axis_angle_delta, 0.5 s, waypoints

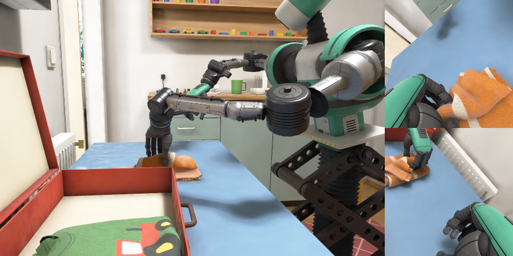R 453 -223 150, -1 0 -100, 94 34 -1, 28, tips 15 25 124, 21 68 125, 4 69 125, -13 69 122, -27 71 109. L 594 36 44, 0 2 -100, -4 100 2, 14, tips 15 -33 124, 22 -61 125, 5 -63 125, -13 -62 123, -30 -64 111. Base. Camera 630 948 304, -13 -98 -17, -99 13 1

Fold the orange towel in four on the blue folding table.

right position: 0.0 0.0 0.0; gripper: 2.8; thumb: 0.0 -0.1 0.0; index: 0.0 -0.1 0.0; middle: 0.0 0.0 0.0; ring: 0.0 -0.1 0.0; little: 0.0 0.0 0.0
left position: -0.2 -0.2 -0.1; rotation: 1.00 0.05 0.01 3.1; gripper: 4.3; thumb: 0.0 1.6 0.0; index: 0.0 -1.4 0.1; middle: -0.1 -1.2 0.0; ring: 0.1 -1.4 -0.2; little: 0.2 -1.3 -0.2
base: 0.0 0.0 0.0
